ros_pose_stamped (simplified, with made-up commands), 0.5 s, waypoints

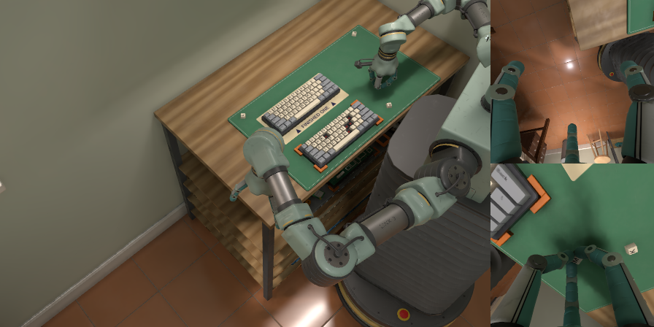R 380 -262 47, -1 0 -100, 16 -99 0, 7, tips 0 -5 145, 13 6 146, -14 7 146. L 403 433 245, 0 0 -100, 0 -100 0, 142, tips 0 82 147, 71 -41 147, -71 -41 147. Base. Camera 57 947 1386, 33 -43 -84, -82 -57 -4
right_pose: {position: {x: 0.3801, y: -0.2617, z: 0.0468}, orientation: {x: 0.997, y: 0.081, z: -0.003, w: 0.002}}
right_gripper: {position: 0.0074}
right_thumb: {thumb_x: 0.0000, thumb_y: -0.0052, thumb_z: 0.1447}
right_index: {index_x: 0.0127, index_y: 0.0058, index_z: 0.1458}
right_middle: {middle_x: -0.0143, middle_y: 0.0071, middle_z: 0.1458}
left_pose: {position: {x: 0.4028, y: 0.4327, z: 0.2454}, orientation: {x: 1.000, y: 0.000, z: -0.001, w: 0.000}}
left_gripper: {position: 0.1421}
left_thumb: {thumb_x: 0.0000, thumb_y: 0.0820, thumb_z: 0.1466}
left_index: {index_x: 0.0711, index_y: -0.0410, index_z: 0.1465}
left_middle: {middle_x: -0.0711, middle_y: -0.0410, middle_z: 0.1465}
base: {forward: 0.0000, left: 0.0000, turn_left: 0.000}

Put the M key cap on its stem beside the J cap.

right_pose: {position: {x: 0.3815, y: -0.1813, z: 0.0708}, orientation: {x: 0.962, y: -0.273, z: -0.003, w: 0.002}}
right_gripper: {position: 0.0000}
right_thumb: {thumb_x: 0.0000, thumb_y: -0.0028, thumb_z: 0.1434}
right_index: {index_x: 0.0060, index_y: 0.0037, index_z: 0.1425}
right_middle: {middle_x: -0.0076, middle_y: 0.0048, middle_z: 0.1426}
left_pose: {position: {x: 0.4028, y: 0.4330, z: 0.2453}, orientation: {x: 1.000, y: 0.000, z: -0.001, w: 0.001}}
